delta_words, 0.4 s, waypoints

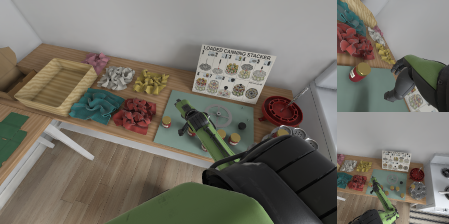R 75 689 445, 9 93 35, -47 -27 84, 62, tips 15 9 124, 24 85 125, 7 86 125, -10 40 66. Base. Head -25 57. Camera 822, 0 84 54, 100 0 0

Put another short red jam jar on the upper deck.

R left 76 up 6 near 10 tipnear 6 cw 5 tipleft 12 open 1t500500500i500500500m500500500r500500500 B500500500
